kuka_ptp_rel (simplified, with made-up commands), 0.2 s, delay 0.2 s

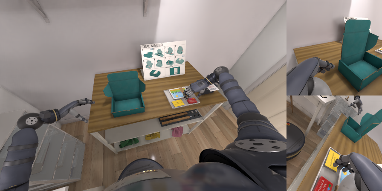R joints 26 54 -7 68 91 -101 -93, 463 -470 884, 0 3 -100, 7 100 3, 77, tips 15 0 124, 21 93 125, 4 93 125, -12 94 121, -28 95 107. L joints 4 37 3 108 82 -66 2, 482 218 936, -7 -68 -73, -94 29 -17, 96, tips 15 12 123, 21 -104 125, 4 -106 125, -13 -107 122, -28 -105 102. Torso joints 717. Base. Head -14 50. Camera 125 -19 1424, 62 -16 -77, -24 -97 0

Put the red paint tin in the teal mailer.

R: PTP_REL {A1 0.04, A2 -0.07, A3 -0.06, A4 -0.38, A5 -0.12, A6 0.06, A7 -0.35}
R: GRIP(77.0)
